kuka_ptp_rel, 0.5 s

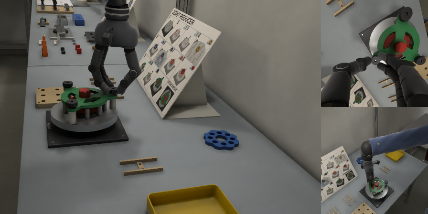R joints -6 136 7 120 -63 38 5, 561 -507 119, -1 0 -100, -64 76 1, 15, tips 0 -19 177, 15 18 179, -15 19 178. Torso joints 410. Base. Camera 141 -1259 450, 56 72 -41, 81 -58 8

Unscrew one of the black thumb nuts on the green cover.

PTP_REL {A1 0.38, A2 3.57, A3 -3.40, A4 0.33, A5 5.29, A6 1.15, A7 -50.82}
GRIP(0.9)
